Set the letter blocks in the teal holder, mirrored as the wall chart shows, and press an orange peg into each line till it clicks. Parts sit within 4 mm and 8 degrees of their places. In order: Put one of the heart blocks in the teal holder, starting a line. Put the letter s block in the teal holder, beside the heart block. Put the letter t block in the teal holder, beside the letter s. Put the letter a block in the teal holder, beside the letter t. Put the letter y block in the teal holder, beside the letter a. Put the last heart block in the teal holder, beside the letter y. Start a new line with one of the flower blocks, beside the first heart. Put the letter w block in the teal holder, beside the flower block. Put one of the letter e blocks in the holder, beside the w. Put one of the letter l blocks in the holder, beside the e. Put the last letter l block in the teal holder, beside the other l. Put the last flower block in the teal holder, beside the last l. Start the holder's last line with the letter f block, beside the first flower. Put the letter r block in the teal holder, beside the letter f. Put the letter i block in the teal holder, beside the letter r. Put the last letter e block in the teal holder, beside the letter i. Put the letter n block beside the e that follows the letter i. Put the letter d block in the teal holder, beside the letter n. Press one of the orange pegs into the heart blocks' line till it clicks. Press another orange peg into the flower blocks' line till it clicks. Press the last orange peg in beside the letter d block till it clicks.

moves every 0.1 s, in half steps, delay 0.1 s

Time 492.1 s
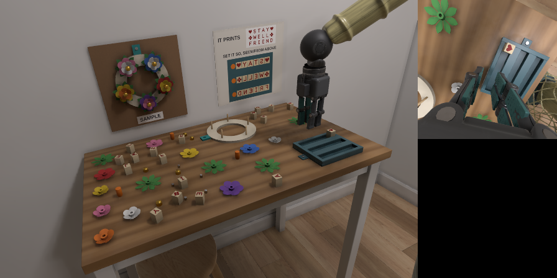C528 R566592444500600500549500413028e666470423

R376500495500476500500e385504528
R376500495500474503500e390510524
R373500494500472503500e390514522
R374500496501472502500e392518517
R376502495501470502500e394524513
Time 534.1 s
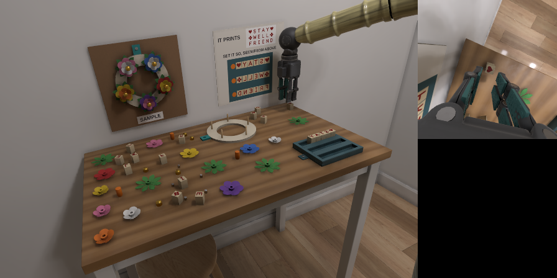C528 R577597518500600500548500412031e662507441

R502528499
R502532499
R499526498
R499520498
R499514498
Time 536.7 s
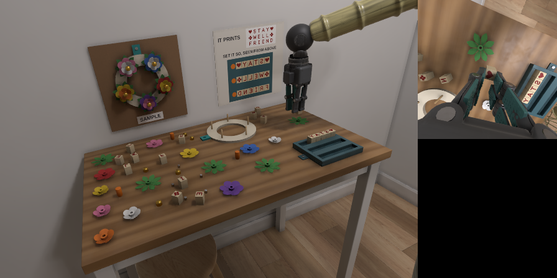C528 R570590466500600501543501410019e679495432

R485502385498506501500e504484492
R484502396e498486494
R487504409497504500500e495488497
R490504425497504500500e492490499
R491508440499504498500e488494502
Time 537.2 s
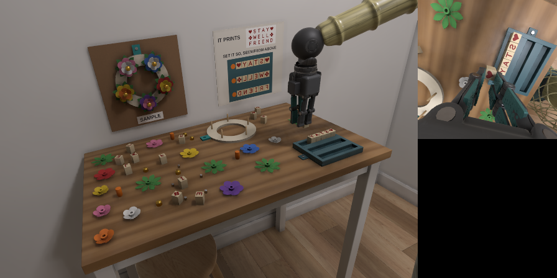C528 R566591439500600501539501408019e678491430

R493512461e490498503
R495514478498502501500
R497510490498502501500
R499508496
hold
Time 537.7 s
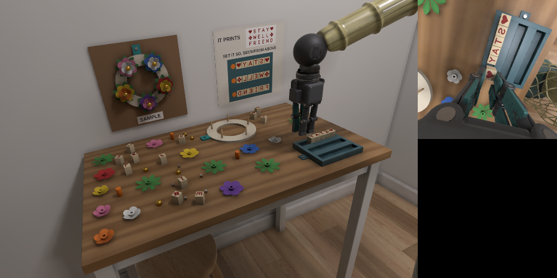C528 R565594434500600500538500407019e677491431

hold
hold
R500514500
R497528500
R497532500
R500528500
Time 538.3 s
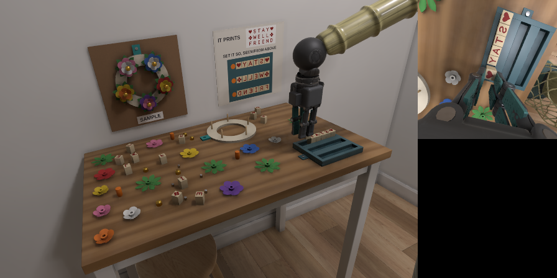C528 R565598434500600500538500407019e675492432

R503522500
R506518500
R503514500e503512503
R500510500
hold
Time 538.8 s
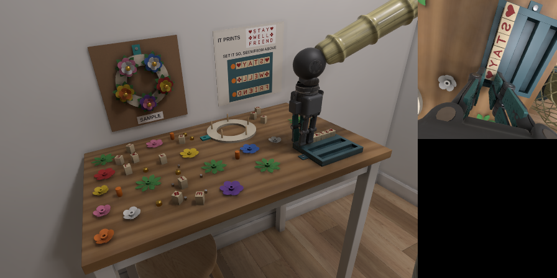C528 R566603435500600500538500407019e675495433

hold
hold
hold
R500502500500500500512
hold
hold
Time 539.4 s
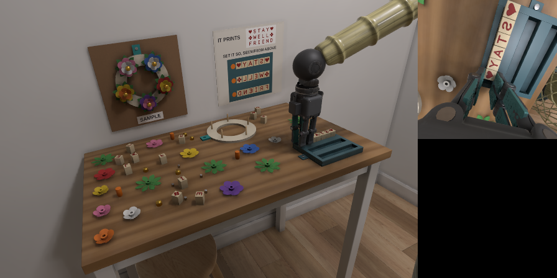C528 R566604435500600500538500407031e674495433

hold
R499488498
R499468498
R495452509500498500500
R484442531500494500500e500484494
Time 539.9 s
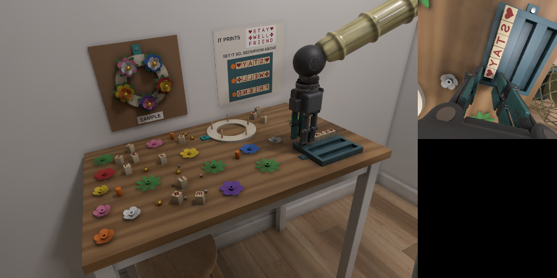C528 R565598435500600500538500408031e676492432

R471452558500490500500e484492503
R459472584500488500500e463498512
R450486599500488500500e446506519
R448494603502486499500e440510522
R448500606502484499500e436516523
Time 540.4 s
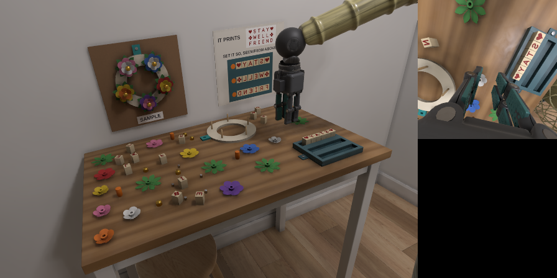C528 R553590460500600499550499413031e665492435

R448500609501482502500e434518521
R449500608501482502500e434520521
R450500602503482500500e431524521
R452502598503482500500e432526518
R457504588503484500500e436526514
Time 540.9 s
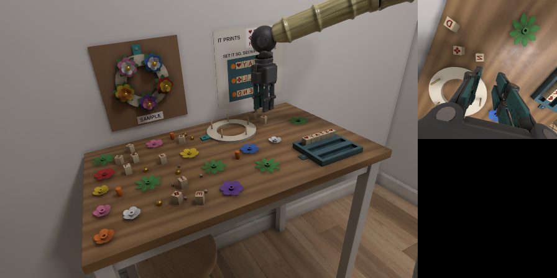C528 R541590485500600499562499422031e647498441

R464506575503484500500e445526512
R472512557503486500500
R479516541501488502500
R488518523501490502500
R495516509
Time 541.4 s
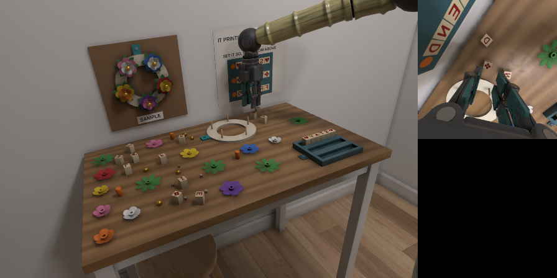C528 R534594500500600499571499430031e635505443

R500510503503498500500
R500506500
hold
hold
hold
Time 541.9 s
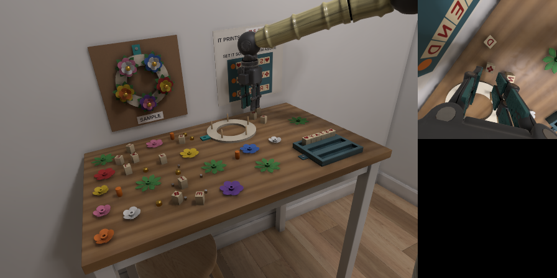C528 R534595500500600500572500430031e635505443

R500518497
R502538499
R502544499
R500534500e501520504
R499520498
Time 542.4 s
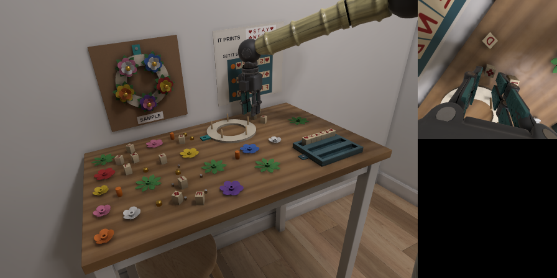C528 R534603500500600500572500430031e634509444

R499512498
R499506498
hold
hold
R500498500500500500480
hold
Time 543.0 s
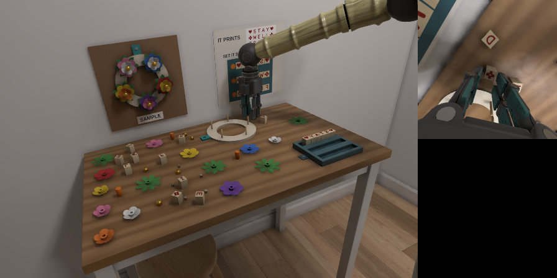C528 R534605500500600500572500430031e634510444

hold
hold
R499496498
R499478498
R502458496
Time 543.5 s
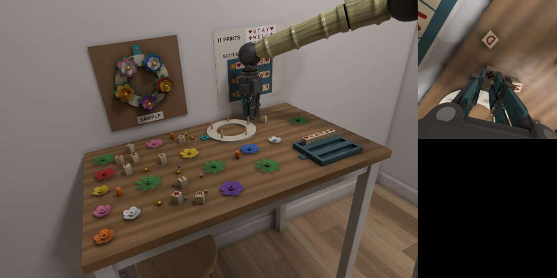C528 R534604500500600500572500430019e634509444

R513440484500502500500
R528434468500504500500e545462488
R551450442500506500500e574466485
R569474421500510500500e594468481
R578490409499512498500e601474478
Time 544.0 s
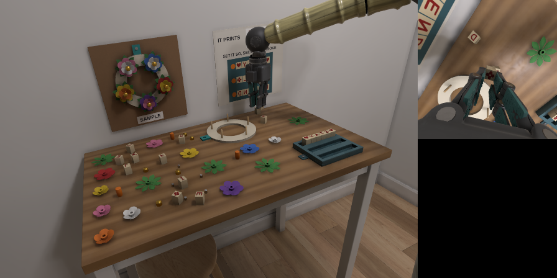C528 R545591489499600501568501427019e650499440

R581496406497514500500e600482476
R581500406497514500500e597488473
R579500408499516498500e593492471
R581500406497516497500e594498468
R579500408496516498500e591502465
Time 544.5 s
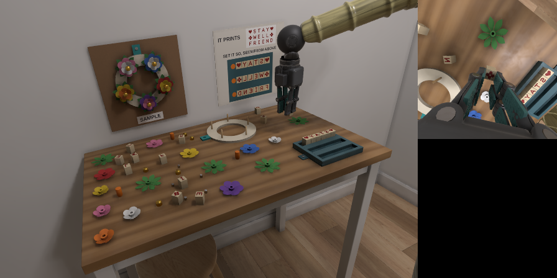C528 R568590461500600501557501418019e677496433

R579500408497516500500e591508463
R579502410499518498500e588514462
R571502417499516498500e581518463
R562504427497514497500e570522468
R552506441499514498500
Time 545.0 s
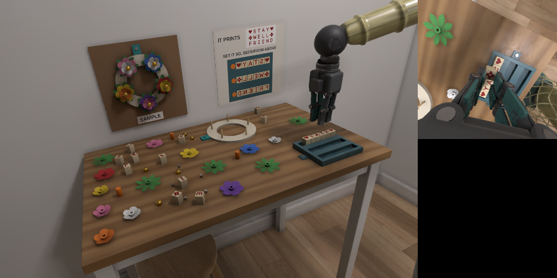C528 R586591441499600501545501411019e700500423

R541508453499512498500
R527512467499510498500
R514512483499508498500
R506512492
R502508496
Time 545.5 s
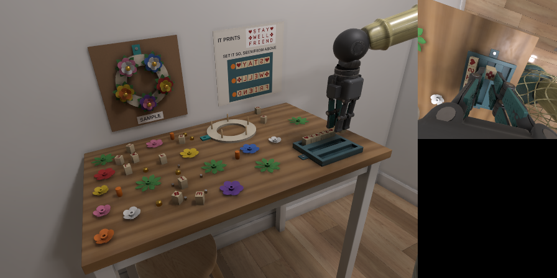C528 R593593434500600500538500407019e708503419

hold
hold
hold
R500514500
R500528500
R500532500
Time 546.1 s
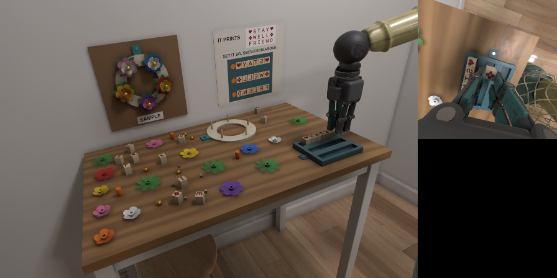C528 R593596434500600500538500407019e707504420

R500528500
R502524499
R503518500
R501512502
R500508500e500510503
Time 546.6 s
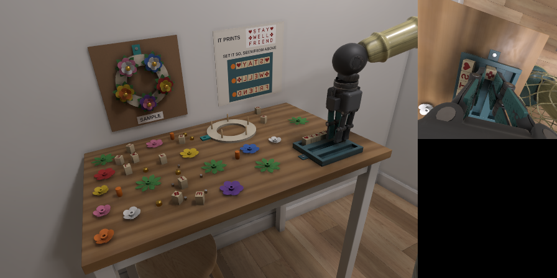C528 R593603434500600500538500407019e706505421

R500504500
hold
hold
R500500500
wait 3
R499500498500500500510
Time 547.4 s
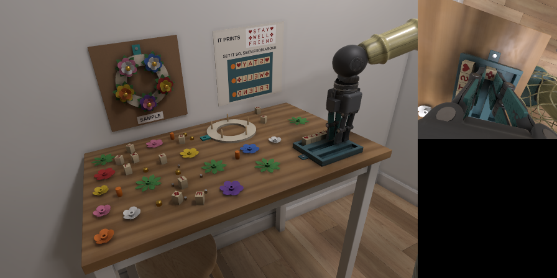C528 R593603434500600500538500407019e706507421

R499500498500500500509
hold
hold
R500492500
R500474500
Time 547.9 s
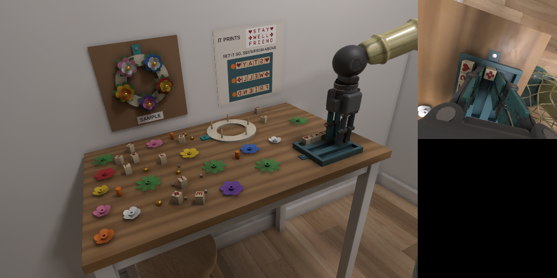C528 R593603434500600500538500407028e707506421

R487460500498502501500
R459454501500506503500
R426458502500510503500
R400472503498514504500e410456539
R382488502497516505500e392464546
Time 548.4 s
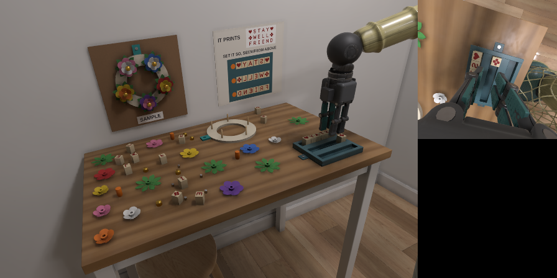C528 R582593434498600500533500405028e695497426

R378496503496518508500e387470543
R376498505498520510500e389474536
R376496505499522511500e395480531
R378498503500524513500e398486525
R376498505500526513500e400490521
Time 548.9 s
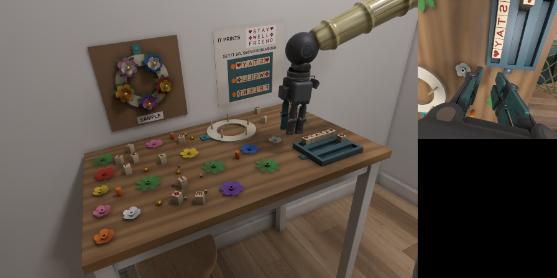C528 R550592435491600499515500401028e664490435

R377498506499526514500e402494517
R377498506499528514500e404494513
R377498506502530514500e401492507
R380498506503530513500e403494503
R380496506503530513500e402494498
